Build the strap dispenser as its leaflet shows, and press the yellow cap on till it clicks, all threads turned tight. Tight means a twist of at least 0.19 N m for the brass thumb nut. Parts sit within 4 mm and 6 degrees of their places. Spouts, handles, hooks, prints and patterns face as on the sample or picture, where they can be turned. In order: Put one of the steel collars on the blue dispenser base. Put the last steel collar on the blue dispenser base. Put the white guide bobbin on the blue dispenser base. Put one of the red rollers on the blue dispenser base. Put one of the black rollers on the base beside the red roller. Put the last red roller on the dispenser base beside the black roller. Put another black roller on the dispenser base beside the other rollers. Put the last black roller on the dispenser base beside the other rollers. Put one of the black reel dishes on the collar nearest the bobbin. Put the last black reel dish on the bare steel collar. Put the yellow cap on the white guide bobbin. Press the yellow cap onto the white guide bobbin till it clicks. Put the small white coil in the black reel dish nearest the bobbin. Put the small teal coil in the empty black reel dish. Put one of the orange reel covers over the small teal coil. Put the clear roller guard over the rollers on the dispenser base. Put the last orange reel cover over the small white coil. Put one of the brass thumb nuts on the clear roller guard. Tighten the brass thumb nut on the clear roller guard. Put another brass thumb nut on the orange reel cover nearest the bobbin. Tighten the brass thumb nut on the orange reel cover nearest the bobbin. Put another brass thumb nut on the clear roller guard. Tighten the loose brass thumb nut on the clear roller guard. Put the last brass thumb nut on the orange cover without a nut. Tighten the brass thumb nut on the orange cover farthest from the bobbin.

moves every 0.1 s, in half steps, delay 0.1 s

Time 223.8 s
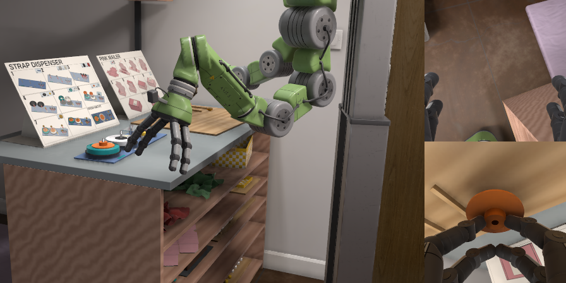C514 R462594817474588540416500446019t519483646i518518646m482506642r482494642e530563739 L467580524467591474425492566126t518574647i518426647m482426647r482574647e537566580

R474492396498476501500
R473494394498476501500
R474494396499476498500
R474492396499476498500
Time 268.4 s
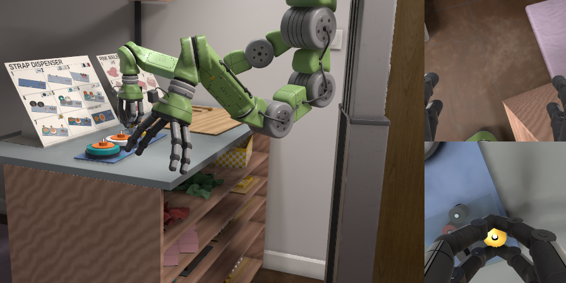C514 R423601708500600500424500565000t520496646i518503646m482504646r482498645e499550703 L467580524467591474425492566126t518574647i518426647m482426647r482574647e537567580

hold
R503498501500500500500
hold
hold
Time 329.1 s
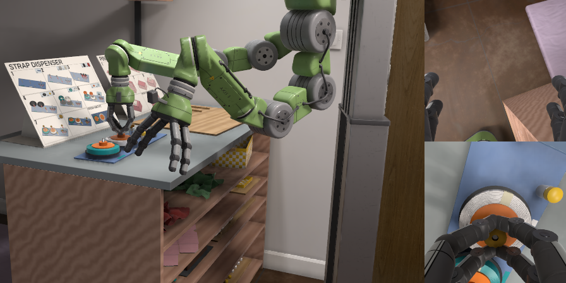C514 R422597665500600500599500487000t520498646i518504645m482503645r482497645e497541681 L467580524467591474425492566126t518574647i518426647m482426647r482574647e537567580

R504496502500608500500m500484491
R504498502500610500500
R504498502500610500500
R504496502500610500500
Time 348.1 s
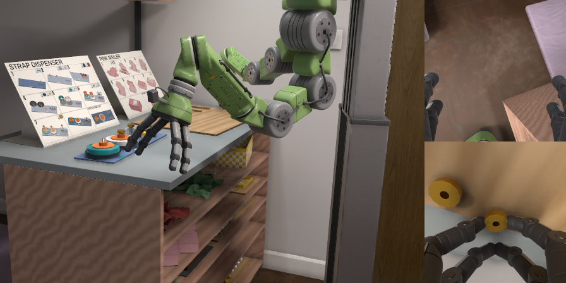C514 R517606853500594534400500501020t518483646i518520646m482505646r482494646e546557761 L467580524467591474425492566126t518574647i518426647m482426647r482574647e537567580

hold
R501496497
R501480497t500506498
R496462490501498502500
R485450465501490502500
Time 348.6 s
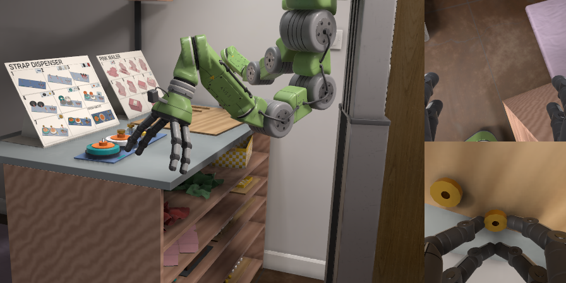C514 R517604853500594534400500501021t518482646i518520646m482505646r482494646e546557761 L467580524467591474425492566126t518574647i518426647m482426647r482574647e537567580

R473452435500482500500
R462468415500478500500t500508497i500488496m500488494r500512495
R455484403500474500500t500510496i500486495m500486493r500514493
R453494400497472499500t500511496i500484494m500484492r500516492
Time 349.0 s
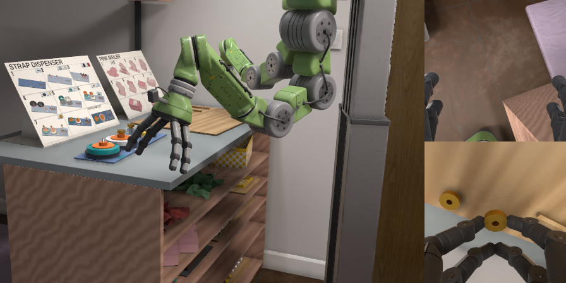C514 R510596838495594534401499487021t518482646i518519646m482505646r482494646e545564750 L467580524467591474425492566126t518574647i518426647m482426647r482574647e537567580

R454496401497472499500t500512495i500481493m500482490r500518490
R456496400499474498500t500514494i500479492m500480489r500520489
R454496399500474500500t500515494i500479491m500479488r500521488
R454494399498472501500
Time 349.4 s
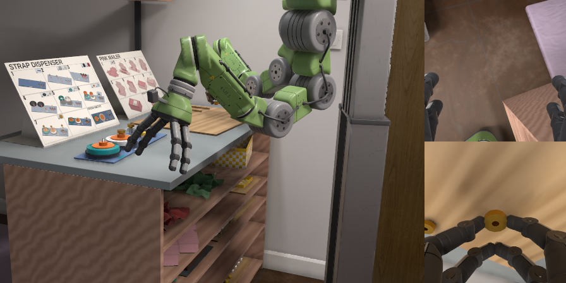C514 R499595817489594533406500467020t518483646i518519646m482504646r482494646e545571738 L467580524467591474425492566126t518574647i518426647m482426647r482574647e537567580

R454494399497472499500
R454496401497472499500
R454496401498472501500
R454496399498472501500
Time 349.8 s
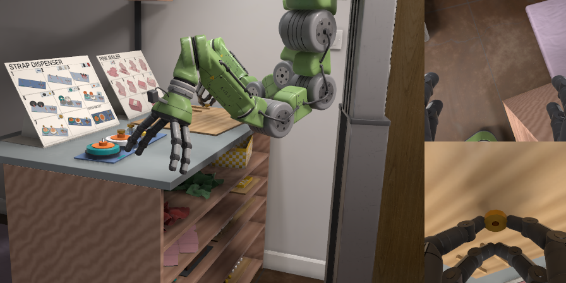C514 R488594795482594529414500448020t518483646i518519646m482504646r482494646e544574727 L467580524467591474425492566126t518574647i518426647m482426647r482574647e537567580

R456496400500472500500
R457496402500474500500
R456496400497474499500t500512495i500482493m500482490r500518491
R454494401497472499500t500511496i500485494m500484492r500515492
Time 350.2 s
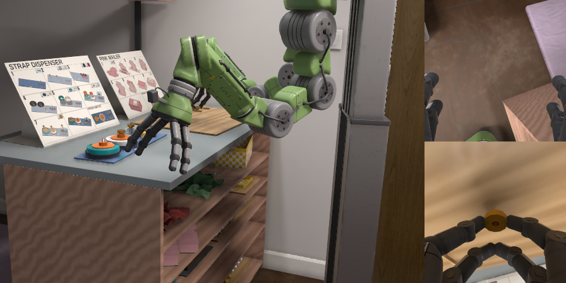C514 R477593773477594525427500432020t518483646i518519646m482504646r482494646e544576718 L467580524467591474425492566126t518574647i518426647m482426647r482574647e537567580

R455496403498472501500t500512495i500482493m500482490r500518491
R457496402498474501500t500514494i500480492m500480489r500520489
R458496401498474501500t500515494i500479491m500479488r500521489
R457494402498472501500t500510496i500486495m500485493r500514493
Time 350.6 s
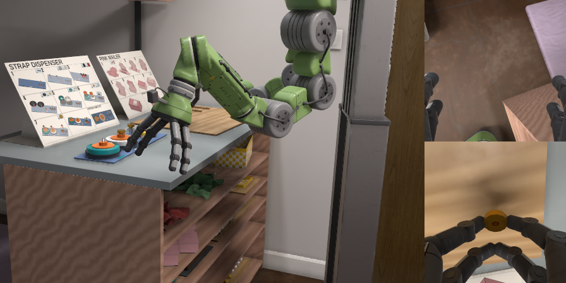C514 R466593751472594520442500419020t518483646i518519646m482504646r482494646e542576711 L467580524467591474425492566126t518574647i518426647m482426647r482574647e537567580

R457496402498472501500t500511496i500483494m500483491r500517492
R458496404498474501500t500513495i500481493m500481490r500519490
R458496404500474500500t500511496i500483494m500483491r500517492
R457494402500472500500t500513495i500481493m500481490r500519490
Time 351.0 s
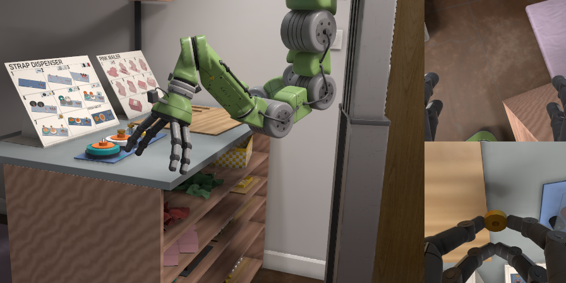C514 R456592730469594514460500408020t518483646i518519646m482504646r482494646e537575706 L467580524467591474425492566126t518574647i518426647m482426647r482574647e537567580

R458494404498472501500t500511495i500483493m500483491r500517491
R462496410498474501500t500513495i500481493m500481490r500519490
R467496422498478501500t500515494i500479491m500479488r500521488
R476502440498484501500
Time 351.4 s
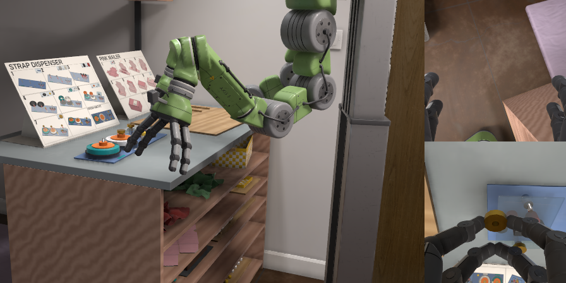C514 R446591709467594507479500402020t518483646i518519646m482504646r482494646e531573700 L467580524467591474425492566126t518574647i518426647m482426647r482574647e537567580

R483510459498488501500
R493516478t500512495i500482493m500482490r500518491
R500520496t500507497i500489496m500489494r500511495
R501512502t500505498i500491497m500491496r500509496
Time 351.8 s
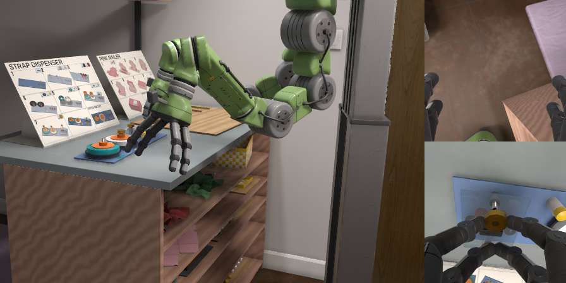C514 R442594701467594505486500401020t518483646i518519646m482504646r482494646e530574698 L467580524467591474425492566126t518574647i518426647m482426647r482574647e537567580

Rt500506498
hold
R504498502i500492498
hold
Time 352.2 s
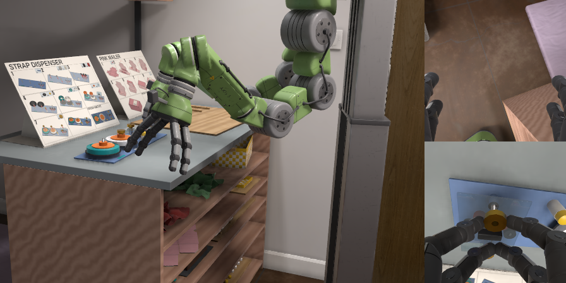C514 R442595701466594504486500401021t518482646i518519646m482505646r482494646e530574698 L467580524467591474425492566126t518574647i518426647m482426647r482574647e537567580

R504502502
R504504502
R502506503
R502506503
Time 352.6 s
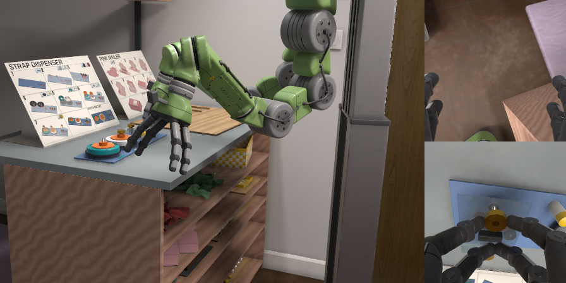C514 R442596701466594504486499401021t518482646i518520646m482505646r482494646e531575698 L467580524467591474425492566126t518574647i518426647m482426647r482574647e537567580

R501504502
R503506501
R503506501500498500500
R503506501
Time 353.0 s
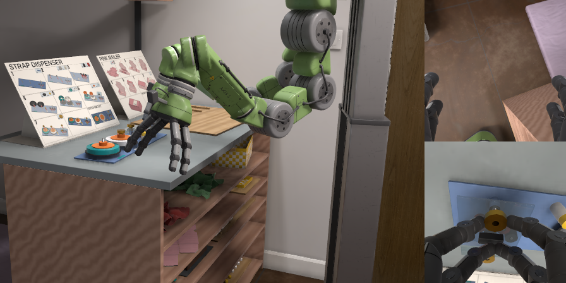C514 R442598701467594504486500401021t518482646i518520646m482505646r482494646e531576698 L467580524467591474425492566126t518574647i518426647m482426647r482574647e537567580

hold
R503500501
R503500501
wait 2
Rt500503499i500495499m500495498r500505498
R503498501t501500500i500499500m500499500r500501500
Rt500499500i500501500m500501500r500499500
Rt500499500i500502500m500502500r500499500
Rt500498500i500503500m500502500r500498500
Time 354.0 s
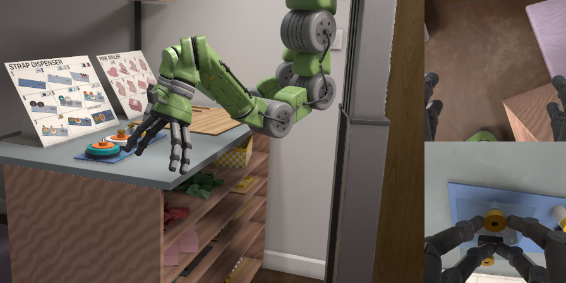C514 R442599701467594504486500401025t518480647i518521647m482507647r482492646e532576698 L467580524467591474425492566126t518574647i518426647m482426647r482574647e537567580

R502498499t500497500i500503500m500503500r500497500
Rt500492500i500508500m500513500r500487500
R501498502t500492500i500509500m500519500r500482500
Rt500495500i500506500
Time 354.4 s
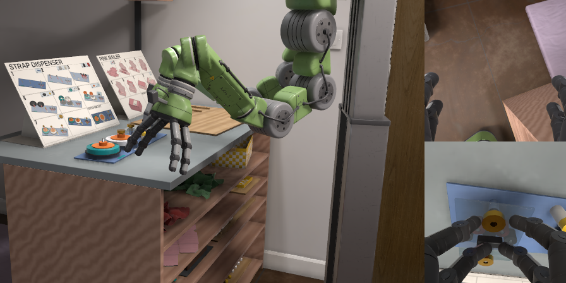C514 R442598701467594504486500401039t518473647i518528647m482518647r482481647e531576698 L467580524467591474425492566126t518574647i518426647m482426647r482574647e537567580

Rt500500499i500501500
R502500503t500501500i500498500
R503500505t500501500
Ri500498500m500501500
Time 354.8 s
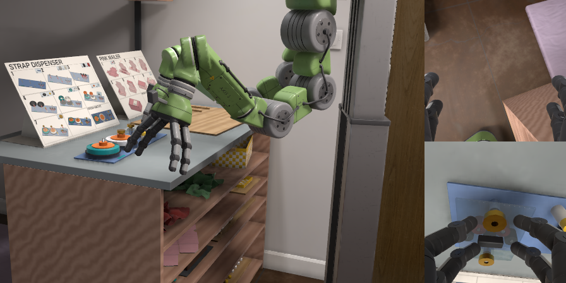C514 R442599701467594504486500401040t518472646i518529647m482527647r482473647e532576698 L467580524467591474425492566126t518574647i518426647m482426647r482574647e537567580

hold
hold
R503500501500498496500
R506500501498492489500
R507500500498486482500
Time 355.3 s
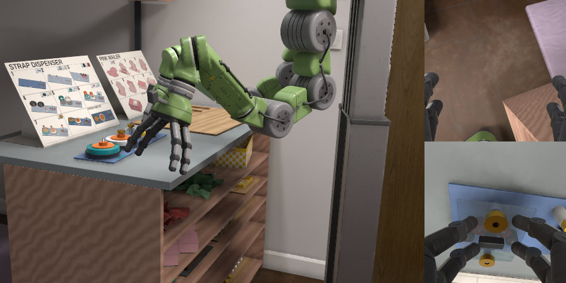C514 R443599701469595503488500401039t518472646i518527647m482527647r482473647e530575699 L467580524467591474425492566126t518574647i518426647m482426647r482574647e537567580

R507502500499482477500
R509504499500482474500
R509502499500482474500
R509500499500484478500
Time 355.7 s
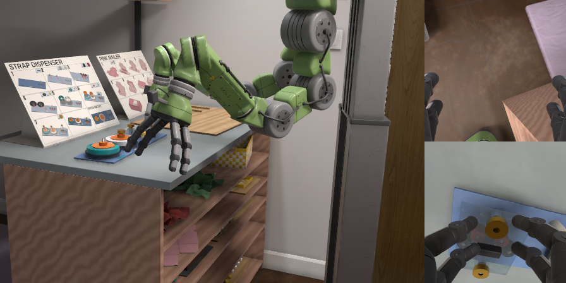C514 R445600701486599500501500400039t518472646i518527647m482527647r482473647e523567699 L467580524467591474425492566126t518574647i518426647m482426647r482574647e537567580

R507500500501486483500
R504500500501490487500
R504500500501486490500t500502500i500497500m500497500r500503500e489474498 Le497502499
R503498501501452494500t500508500i500492500m500491500r500508500
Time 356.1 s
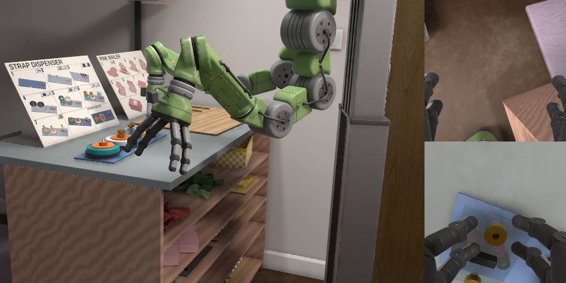C514 R446600701499600499511500401039t518473646i518527647m482527647r482473647e520561699 L467580524467591474425492566126t518574647i518426647m482426647r482574647e537567580

R503500501502412499500t500503500i500498500m500498500r500502500
R504500502500394500500t500504499i500493498m500493498r500507498
R502498503498390501500t500502500i500498500m500497500r500502500
R501498502498392501500t500504500i500496500m500496500r500504500
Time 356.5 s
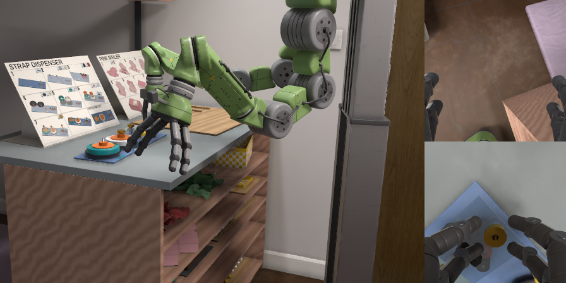C514 R446600701501600500569499428027t518478646i518521646m482521646r482479646e520557699 L467580524467591474425492566126t518574647i518426647m482426647r482574647e537567580

R503498501501392502500t500503501i500497501m500497501r500503501
R503500501501390502500t500499500i500499500m500499500r500500501
R503500501500390500500t500504499i500494498m500494498r500506498
R503498501500392500500t500503500i500498500m500499500r500502500
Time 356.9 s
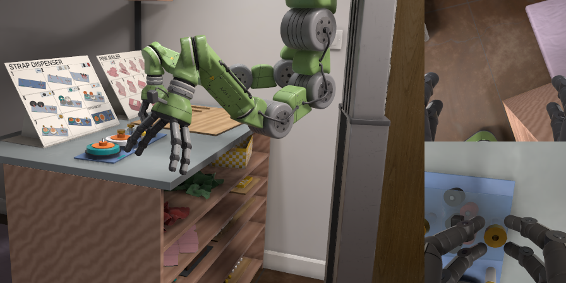C514 R446600701500600500600500503022t518480646i518518646m482518646r482481647e521553699 L467580524467591474425492566126t518574647i518426647m482426647r482574647e537567580

R503498501500392500500t500503499i500497499m500497499r500504499
R501498502500392500500t500505499i500493498m500492498r500508498
R501498502500392500500t500500501i500501501m500501501r500499501
R504498502500392500500r500497501
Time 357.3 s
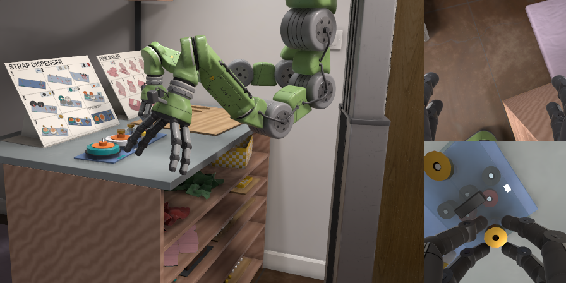C514 R446600701501600500566499575010t518486645i518512645m482512645r482488645e522549699 L467580524467591474425492566126t518574647i518426647m482426647r482574647e537567580

R503500501498390501500t500500501i500501502m500501502r500499502
R501500502498390501500t500505500i500496501m500496501r500504501
R501498502500398500500t500506500i500495500m500495500r500505500
R503498501500438500500t500505500i500494500m500494500r500506500
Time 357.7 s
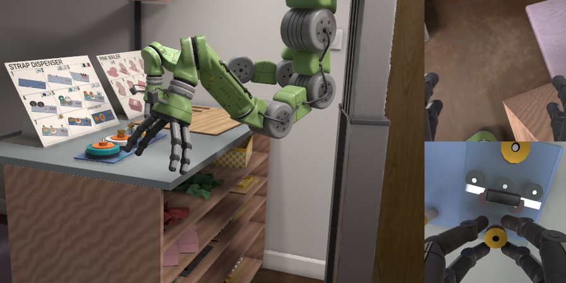C514 R446600701500600500490500599009t518488647i518513647m482513647r482487647e523546699 L467580524467591474425492566126t518574647i518426647m482426647r482574647e537567580

R503498501500486500500t500505500i500494500m500494500r500506500
R504498502500542500500t500505500i500494500m500494500r500506500
R501498502500586500500t500502499i500497498m500496498r500504498
R501500502500606500500t500506497i500492496m500491496r500509496
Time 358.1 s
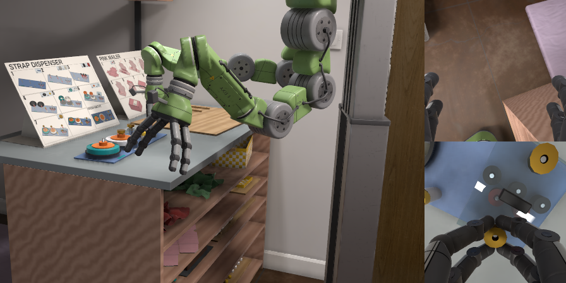C514 R446600701501600500495500600000t518493647i518507647m482508648r482493647e522547699 L467580524467591474425492566126t518574647i518426647m482426647r482574647e537567580

R501498502500610500500t500510496i500487494m500485493r500514494
R501498502501610502500t500511496i500486494m500484493r500515494
R501498502501608502500i500486494
R503498501500608500500r500514493
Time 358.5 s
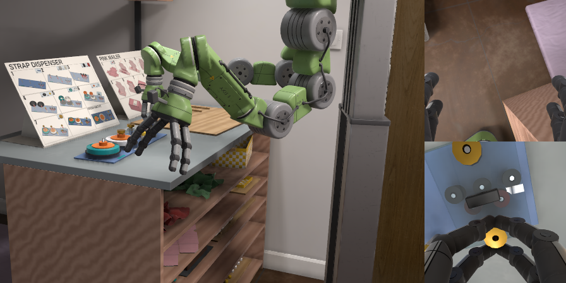C514 R446600701500600500570499571000t519495647i518506646m482507647r482495647e522551699 L467580524467591474425492566126t518574647i518426647m482426647r482574647e537567580

R503498501500608500500
R501500502500608500500
R503498501500608500500
R503498501500610500500
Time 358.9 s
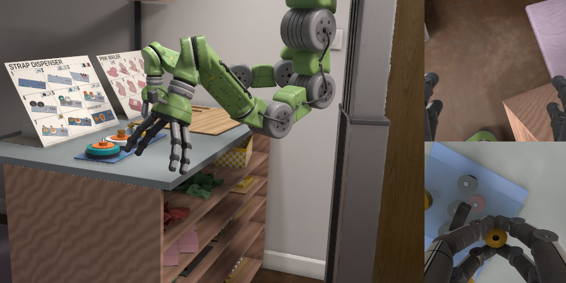C514 R446600701501600500600499498000t519495647i518506646m482507647r482495647e521555699 L467580524467591474425492566126t518574647i518426647m482426647r482574647e537567580

R503500501500608500500
R503498501500608500500
R501498502500608500500
R503498501500608500500
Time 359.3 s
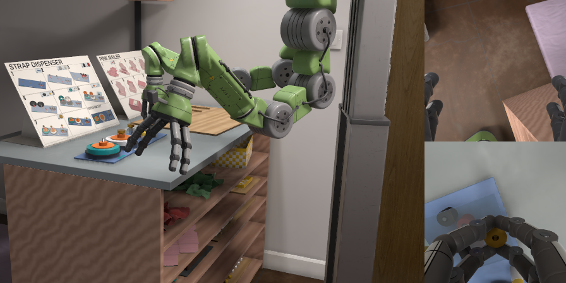C514 R446600701500600500566500425000t519495647i518506646m482507647r482495646e520559699 L467580524467591474425492566126t518574647i518426647m482426647r482574647e537567580

R503498501500608500500e496512500
R501500502500610500500e497504502
R503498501500610500500e498498501
R503498501500608500500
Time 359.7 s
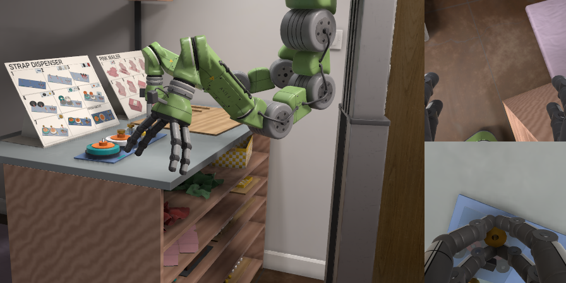C514 R446600701500600500489500401000t519494647i518506646m482504646r482498645e520561699 L467580524467591474425492566126t518574647i518426647m482426647r482574647e537567580

R503500501500608500500
R503498501501608502500
R503498501501608502500
R503500501498608501500
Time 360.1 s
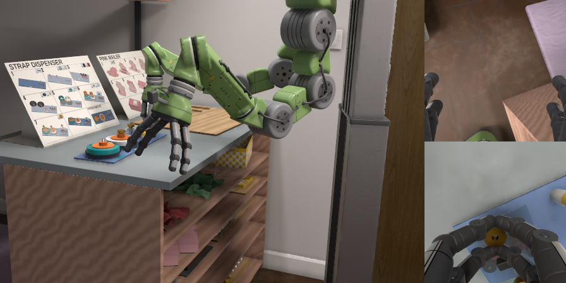C514 R446601701500600501420500440000t519494647i518506646m482504646r482498645e519564699 L467580524467591474425492566126t518574647i518426647m482426647r482574647e537567580

R503498501498608501500
R503498501500608500500
R503500501500602500500
R503498501500578500500t499505497i500492496m500493496r500505497
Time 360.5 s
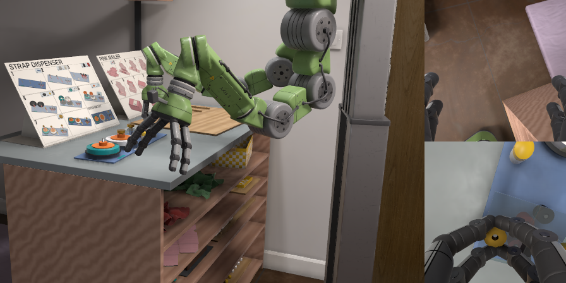C514 R446601701500600501402500518000t519494647i518506646m482504646r482498645e518566699 L467580524467591474425492566126t518574647i518426647m482426647r482574647e537567580

R502498499500548500500t499496499i500502499m500504499r500494500
R500498500500522500500t499490500i500510500m500511500r500487501
R503498501t500490500i500511501m500513501r500485502
Rt500491500i500511501m500511501r500487502
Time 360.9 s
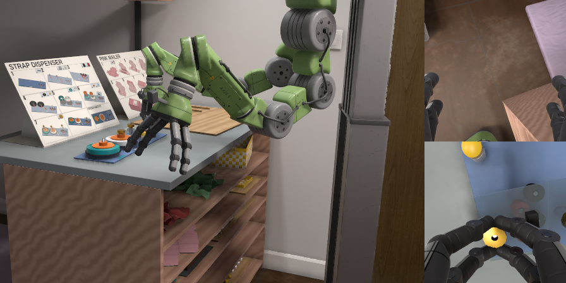C514 R446600701500600500412500548007t518488646i518511646m482510646r482490646e518566699 L467580524467591474425492566126t518574647i518426647m482426647r482574647e537567580

R503500501500500500500t500497500i500504500m500505500r500493501
Rm500501500r500499500
Rt500501500m500499500
R503498501498498501500t500501500
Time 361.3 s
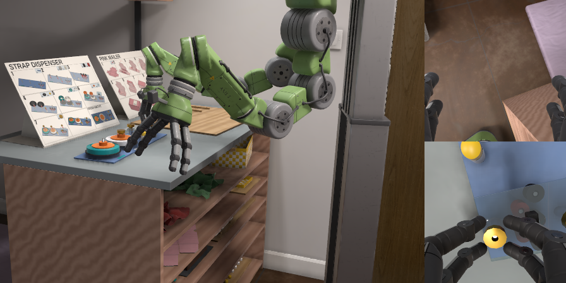C514 R446601701500600501412500548018t518483647i518517646m482517646r482482647e518566699 L467580524467591474425492566126t518574647i518426647m482426647r482574647e537567580

R504498502498486501500r500501500
R504498502500468500500r500501500
R502496503500438500500
R501496502498412501500
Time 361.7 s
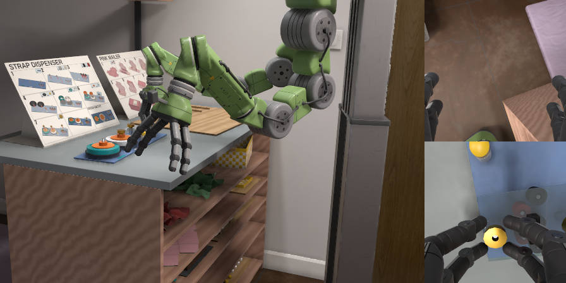C514 R446601701500600500405500531017t518483646i518517646m482516646r482483647e518565699 L467580524467591474425492566126t518574647i518426647m482426647r482574647e537567580

R503498501498402501500
R504500502500398500500
R501498502501398502500
R501498502500398500500
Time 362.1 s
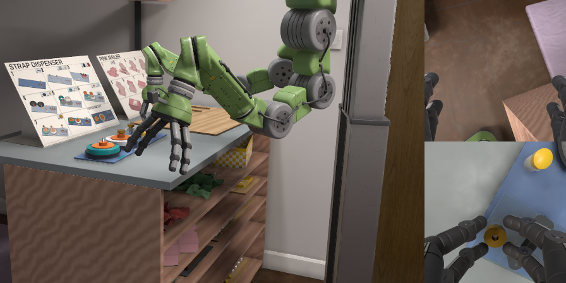C514 R446600701500600499409500458017t518483646i518517646m482516646r482483647e519562699 L467580524467591474425492566126t518574647i518426647m482426647r482574647e537567580

R503498501500400500500
R503498501500400500500
R503500501500398500500
R501498502500398500500
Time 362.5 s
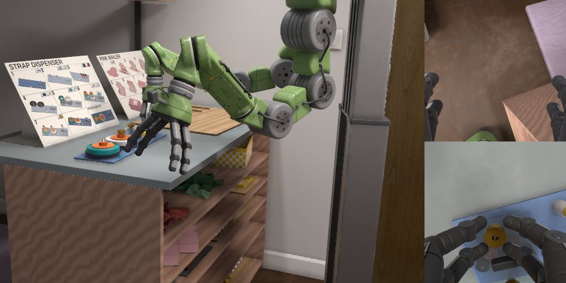C514 R446600701500600500464500407017t518483646i518517646m482516646r482483647e520559699 L467580524467591474425492566126t518574647i518426647m482426647r482574647e537567580

R503498501500400500500
R504498502500400500500
R503500501500398500500
R501500502500398500500
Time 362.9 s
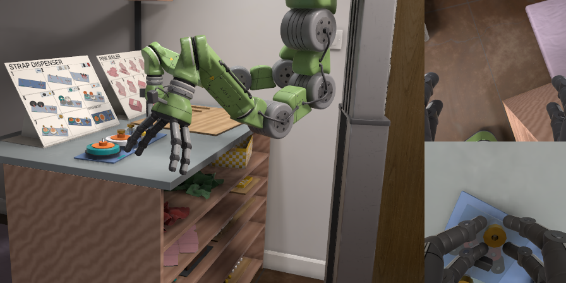C514 R446600701501600500540500408017t518483646i518517646m482516646r482483647e521555699 L467580524467591474425492566126t518574647i518426647m482426647r482574647e537567580

R501498502500400500500
R503498501498400501500
R503498501498398501500
R504498502500398500500
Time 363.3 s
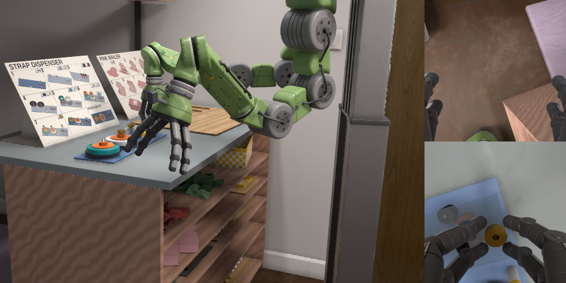C514 R446601700501600500592499462017t518483646i518517646m482516646r482483647e522552699 L467580524467591474425492566126t518574647i518426647m482426647r482574647e537567580

R504498502501400502500
R503500501500400500500
R501498502500398500500
R501498502498398501500t500502500i500498500m500498500r500503500
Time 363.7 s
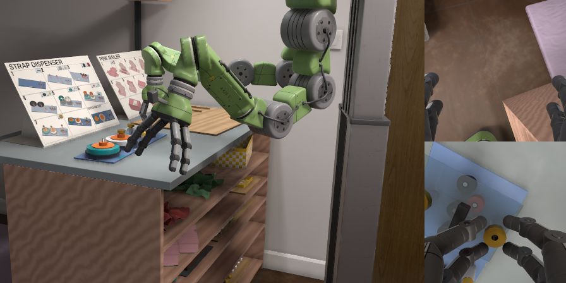C514 R446601701501600501593499537017t518483646i518517646m482516646r482483647e522548699 L467580524467591474425492566126t518574647i518426647m482426647r482574647e537567580

R501500502500398500500t500505500i500496500m500496500r500505500e503474501 Le497502499
R503498501500406500500i500496500m500496500r500505500
R503498501500442500500t500505500i500495500m500495500r500506500
R504500502500488500500t500505500i500495500m500495500r500506500
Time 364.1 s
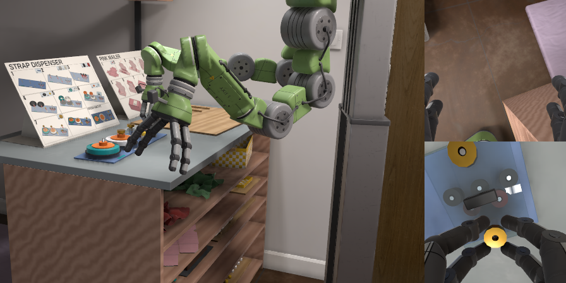C514 R446600701500600501547499589009t518488646i518513646m482513646r482488647e523544699 L467580524467591474425492566126t518574647i518426647m482426647r482574647e537567580

R501498502499542503500t500505500i500495500m500495500r500506500
R501498502501584502500t500505500i500495500m500495500r500505500
R502500503500602500500t500501500i500495500m500499500
R501500502500608500500t500501499i500498499m500498499r500503498
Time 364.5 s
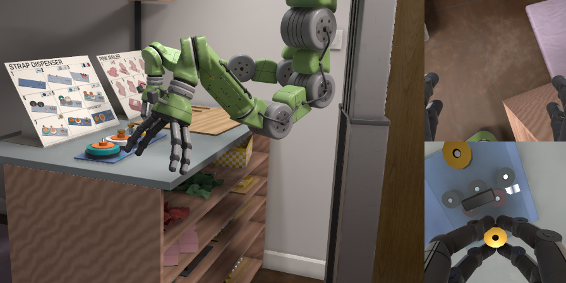C514 R446600701500600501577499564000t518493647i518509647m482509647r482493647e523547699 L467580524467591474425492566126t518574647i518426647m482426647r482574647e537567580

R503500501500608500500t500505498i500494497m500493497r500508496e496510500
R503500501500606500500t500509496i500490495m500488494r500512494
R502498503498606501500t500510495i500488494m500486493r500513493
R501498502500606500500m500487494r500513494
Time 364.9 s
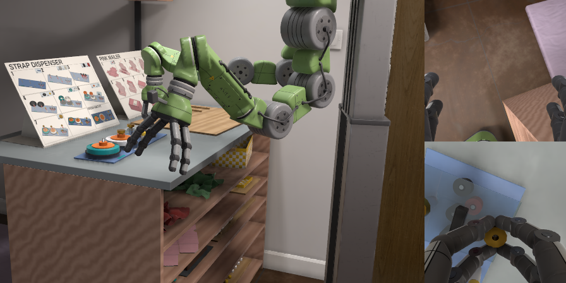C514 R446601701501600501599499489000t519494646i518506646m482507646r482495646e522550699 L467580524467591474425492566126t518574647i518426647m482426647r482574647e537567580

R503498501500606500500r500513494
R503498501500606500500i500489495
R503498501500606500500
R503498501500606500500
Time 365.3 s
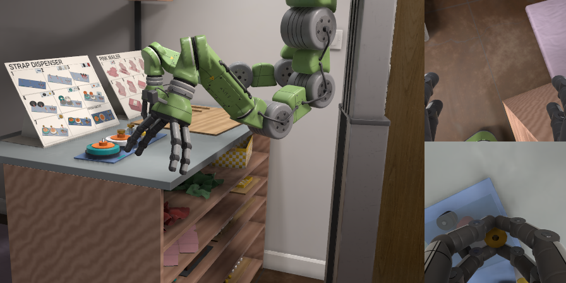C514 R446601701501600500561500420000t519494646i518506646m482507646r482496646e521555699 L467580524467591474425492566126t518574647i518426647m482426647r482574647e537567580

R503498501500606500500
R503498501500606500500
R503498501500606500500
R503498501500606500500
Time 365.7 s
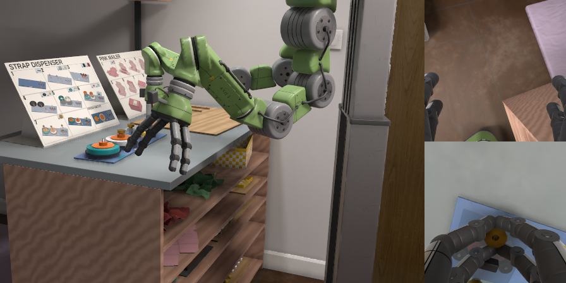C514 R446601701501600500484500401000t519494646i518506646m482507646r482496646e520559699 L467580524467591474425492566126t518574647i518426647m482426647r482574647e537567580

R501498502500606500500
R501498502498606501500
R503498501500606500500
R501498502500606500500
